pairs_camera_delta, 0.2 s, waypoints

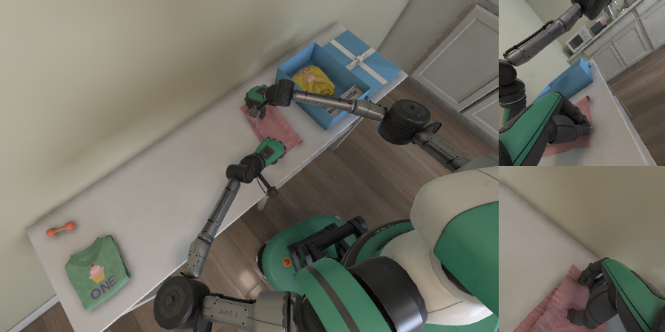R 24 -216 868, 0 34 94, -63 -73 26, 50, tips 16 13 125, 21 76 125, 4 80 125, -13 74 122, -27 76 109. L 105 -37 798, 27 5 96, -64 75 14, 0, tips 14 -43 125, 22 -50 126, 4 -49 127, -12 -47 122, -28 -49 109. Base. Camera 759, 1 -34 -94

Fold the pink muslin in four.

R: position x=+1 y=-3 z=-9 grip=+3 thumb thumb_x=-1 thumb_y=-1 thumb_z=+0 index index_x=+0 index_y=+5 index_z=+0 middle middle_x=+0 middle_y=+2 middle_z=+1 ring ring_x=+0 ring_y=+8 ring_z=+0 little little_x=+0 little_y=+7 little_z=+0 | L: position x=+0 y=+0 z=+0 rotation rx=+0.0 ry=+0.0 rz=+0.0 grip=+1 thumb thumb_x=+2 thumb_y=-16 thumb_z=-5 index index_x=-2 index_y=+10 index_z=-3 middle middle_x=+0 middle_y=+5 middle_z=-3 ring ring_x=+0 ring_y=-1 ring_z=+0 little little_x=+0 little_y=-1 little_z=+0 | base forward=+0 left=+0 turn_left=+0.0
